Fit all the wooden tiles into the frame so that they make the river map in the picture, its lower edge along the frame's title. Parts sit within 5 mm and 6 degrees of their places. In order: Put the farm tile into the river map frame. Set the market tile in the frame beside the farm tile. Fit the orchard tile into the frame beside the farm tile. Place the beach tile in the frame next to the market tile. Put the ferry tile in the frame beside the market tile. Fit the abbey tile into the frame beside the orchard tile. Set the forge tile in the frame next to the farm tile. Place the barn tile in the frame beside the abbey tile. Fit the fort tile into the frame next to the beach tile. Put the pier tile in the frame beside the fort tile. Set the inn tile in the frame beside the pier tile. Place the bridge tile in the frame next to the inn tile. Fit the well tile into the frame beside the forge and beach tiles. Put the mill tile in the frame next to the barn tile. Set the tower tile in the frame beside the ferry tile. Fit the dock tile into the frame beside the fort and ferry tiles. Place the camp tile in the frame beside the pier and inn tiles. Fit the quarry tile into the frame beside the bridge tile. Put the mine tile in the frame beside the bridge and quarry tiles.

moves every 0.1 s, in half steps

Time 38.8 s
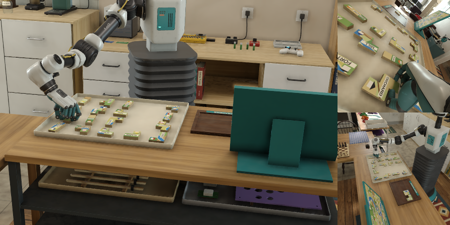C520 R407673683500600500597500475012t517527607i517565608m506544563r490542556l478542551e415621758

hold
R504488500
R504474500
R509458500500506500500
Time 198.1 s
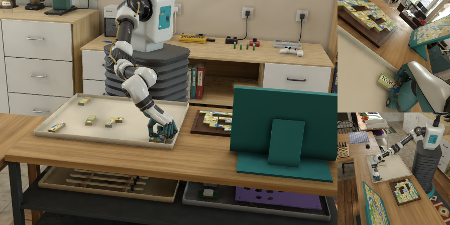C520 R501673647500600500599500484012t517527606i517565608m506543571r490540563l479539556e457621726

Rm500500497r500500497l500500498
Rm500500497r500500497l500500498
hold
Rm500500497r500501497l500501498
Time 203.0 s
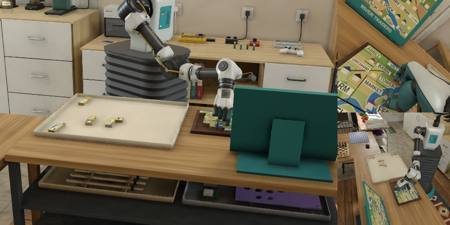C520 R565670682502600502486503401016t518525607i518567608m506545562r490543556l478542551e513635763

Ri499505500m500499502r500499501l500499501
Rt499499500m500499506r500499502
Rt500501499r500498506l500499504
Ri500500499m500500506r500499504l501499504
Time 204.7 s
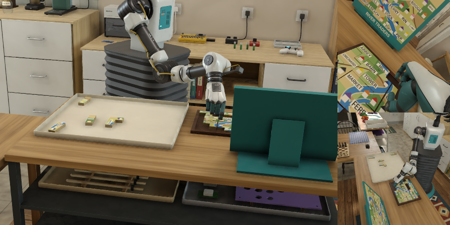C520 R553662678501600503510502400023t517521606i517573607m506544574r490540566l478539559e502640759

R400498462498438499500
R400500462500438500500t499500500
R400498462500440500500
R402500463500440500500
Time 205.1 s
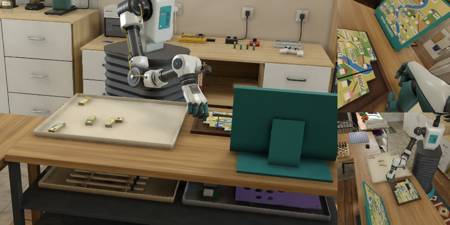C520 R532662670500600502550501414023t516521606i517573607m506544574r490540566l478539559e474644748

R400500462500438500500
R401500460500438500500
R399498459501440498500
R399498459501442498500
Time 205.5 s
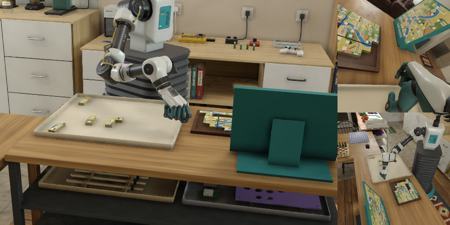C520 R511662662499600501583502444023t516521606i517573607m506544574r490540566l478539559e443630735

R398498458501442498500
R398498458501440498500
R401498460499442497500
R408496464499444497500
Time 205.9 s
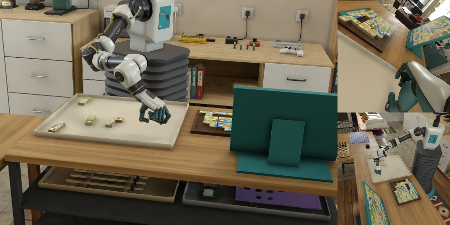C520 R490662654499600500598501482023t516521606i517573607m506544574r490540566l478539559e433615728

R427498476501456498500
R460498491500472500500
R482500500500486500500
hold
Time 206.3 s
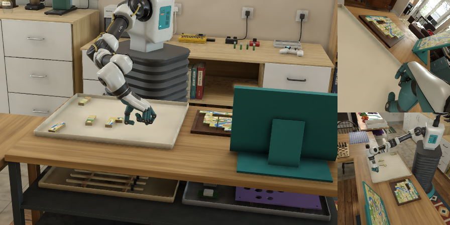C520 R480662650501600500600499504023t516521606i517573607m506544574r490540566l478539559e439612724

hold
hold
R502498505
hold
hold
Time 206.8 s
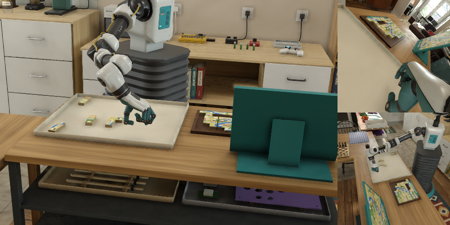C520 R479662650501600500600499504023t516521606i517573607m506544574r490540566l478539559e439612724

B500500499
B497498491
B493494475
B488491458
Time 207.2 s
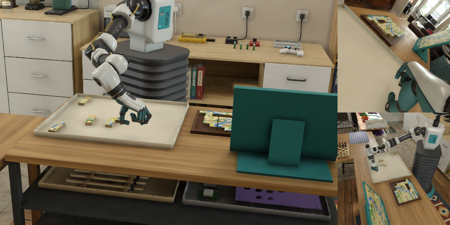C520 R472662650500600500600500501023t516521606i517573607m506544574r490540566l478539559e433612726

R497498505500500500500 B484488445
B481486437
R503496506 B480486435
B482487438
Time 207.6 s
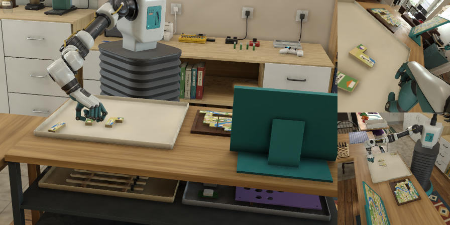C520 R429662656501600500599499484023t516521606i517573607m506544574r490540566l478539559e405612738

B485489448
B489492461
B494496478
hold
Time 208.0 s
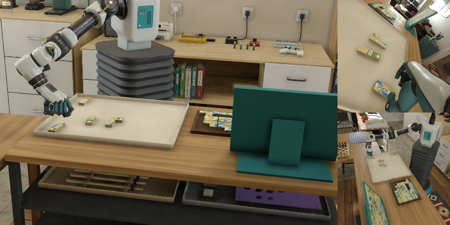C520 R401662665501600500596499472023t516521606i517573607m506544574r490540566l478539559e388612748

hold
hold
hold
hold
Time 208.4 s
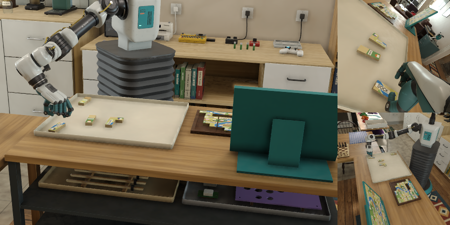C520 R402662665501600500596499472023t516521606i517573607m506544574r490540566l478539559e388612748

hold
hold
hold
R501510503
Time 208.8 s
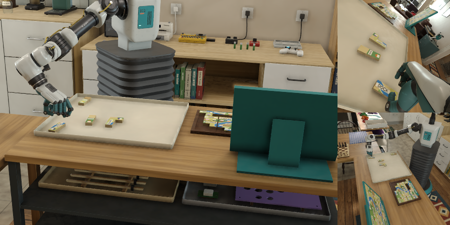C520 R402662665501600500596499472023t516521606i517573607m506544574r490540566l478539559e388612748

R499522502
R499532502
R499532502499500502500
R500532504
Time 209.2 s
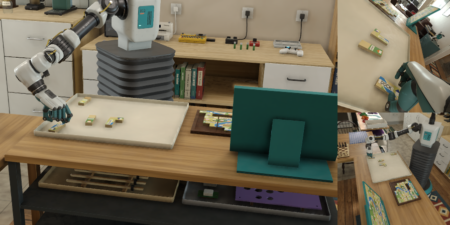C520 R401669664500600500596500472023t516521606i517573607m506544574r490540566l478539559e391613747

R502528505
R503520506
R504510505
hold
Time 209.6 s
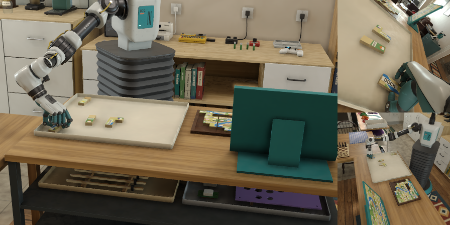C520 R401673664500600500596500472023t516521606i517573607m506544574r490540566l478539559e393615746

R503498506
hold
Rt501512500i501488500
hold
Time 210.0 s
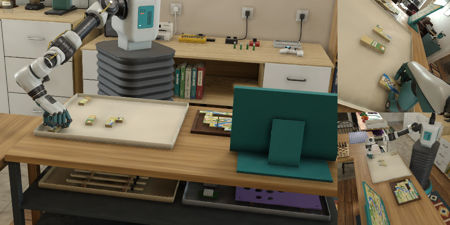C520 R401673664500600500596500472014t517526606i517567608m506544574r490540566l478539559e393615746

Ri501489500
Rt500501500i500499499
Rt500500498i501495497m500500498r500500498l501500499
Rt501504496i502491495m500500497r500500497l501500497
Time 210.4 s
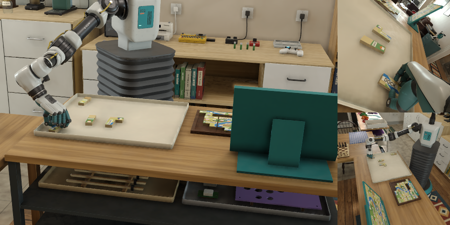C520 R401673664500600500596500472013t517526607i518565608m506544573r490540565l479539559e393615746

R504498505t501506496m500500497
Rt501508497i502489496m500500497r500500497l501500497
Rt501509496m500500497r500500497
Rm500500497l500500498
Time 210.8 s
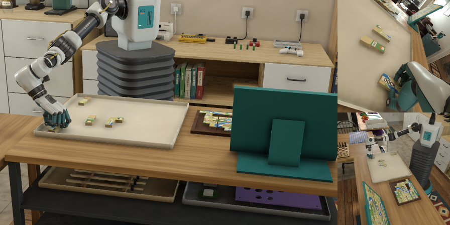C520 R401673664500600500596500472012t518527607i518565608m506544569r490540561l479539555e393615746

Rm500500497r500500497l500500498
R503496506
R503488506t500509496m500500497r500501497l500501498
R504476505500502500500
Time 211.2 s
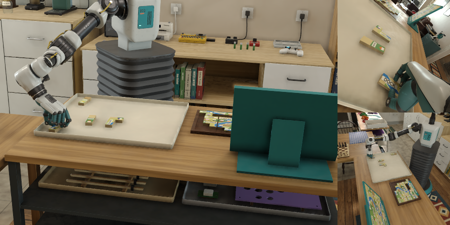C520 R401671664500600500596500472012t518527607i518565608m506544566r491540558l479540553e393615746

R511460506499508502500m500500497l500501498
R521452507499514502500i502488494m500501498r499501499
R537458510499526502500
R554468512500536500500
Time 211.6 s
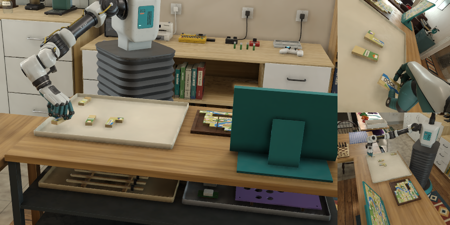C520 R406663665499600500591501459012t518527607i518565608m506545563r490541557l479541552e385613751

R570480518501544498500m500500499r500501499l500501499
R579490521501550498500
R589500524501556498500
R594502524500558500500
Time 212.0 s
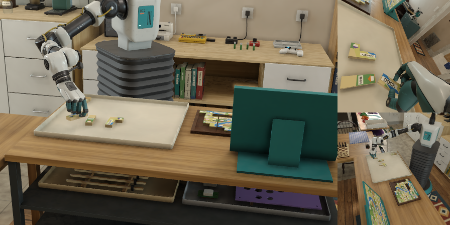C520 R421662669499600500571501430012t518527607i518565608m506545562r490542556l478542551e377613759

R594502524500558500500
R596500523500560500500
R597500521498562499500
R597500521500562500500
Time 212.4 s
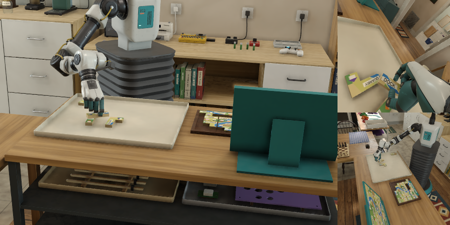C520 R440662674500600500536499407012t518527607i518565608m506545562r490542556l478542551e391633764

R595502520500562500500
R597502521501562503500
R596502523501562503500
R592502523501558503500
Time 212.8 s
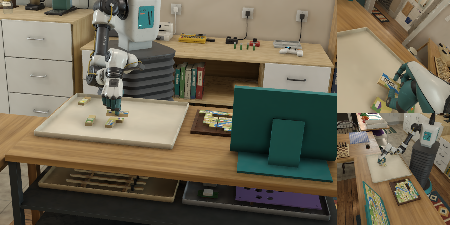C520 R459661678501600499494500400012t518527607i518565608m506545562r490542556l478542551e429650767

R580504519501552503500
R554504512503534504500
R530502507501518503500
hold
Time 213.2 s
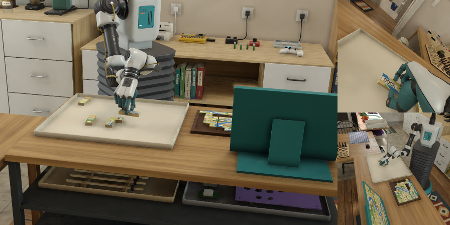C520 R468661681500600500472500404012t518527607i518565608m506545562r490542556l478542551e450650771

R506502501
R504500500502500501500
hold
R503500499
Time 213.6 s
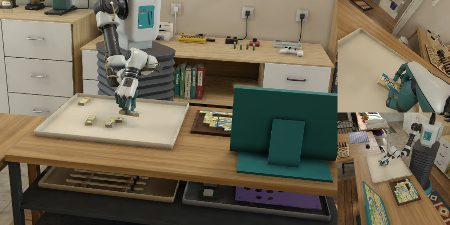C520 R468661681500600500472500404012t518527607i518565608m506545562r490542556l478542551e451650771

B501503500
B504511502
B507522505
B511533508
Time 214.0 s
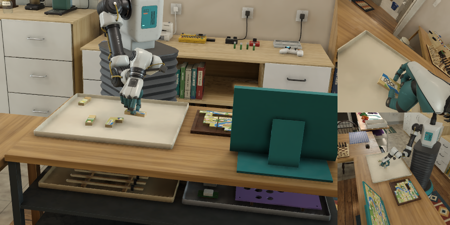C520 R476662682500600501473500404012t518527607i518565608m506545562r490542556l478542551e456649772

B514542509
B517550511
B519556512
B521560514
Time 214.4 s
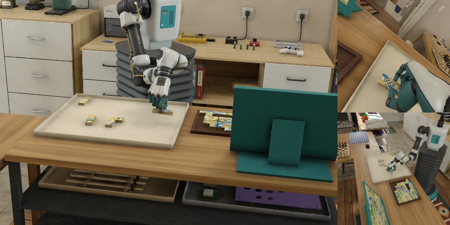C520 R504661689500600500476500403012t518527607i518565608m506545562r490542556l478542551e480649777

B521562514
B521563514
B520560513
B519556513
